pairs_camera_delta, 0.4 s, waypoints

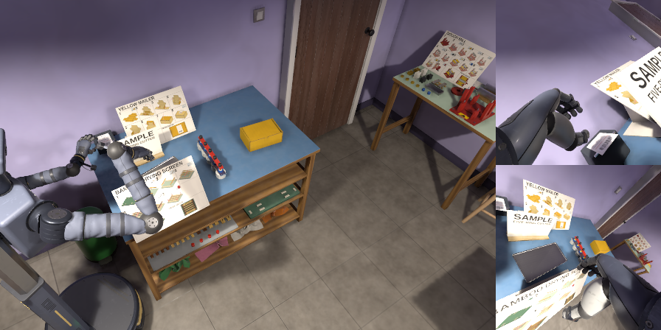R -487 -1 1600, 0 67 74, 36 -69 63, 80, tips 15 -1 125, 21 95 126, 4 94 125, -13 95 122, -28 95 107. L -858 -121 1999, 12 -24 96, -11 96 26, 35, tips 15 -21 124, 21 -72 125, 4 -72 125, -12 -72 122, -28 -75 109. Base. Camera 2397, 0 -67 -74

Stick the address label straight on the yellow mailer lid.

R: position x=+0 y=+0 z=+0 grip=-1 thumb thumb_x=+0 thumb_y=+0 thumb_z=+0 index index_x=+0 index_y=+0 index_z=+0 ring ring_x=+0 ring_y=+0 ring_z=+0 little little_x=+0 little_y=+0 little_z=+0 | L: position x=+1 y=+20 z=+89 rotation rx=+5.0 ry=-0.4 rz=-3.7 grip=-1 thumb thumb_x=+0 thumb_y=-1 thumb_z=+0 index index_x=+0 index_y=+1 index_z=+0 middle middle_x=+0 middle_y=+1 middle_z=+0 ring ring_x=+0 ring_y=-1 ring_z=+0 little little_x=+0 little_y=+0 little_z=+0 | base forward=+0 left=+0 turn_left=+0.0
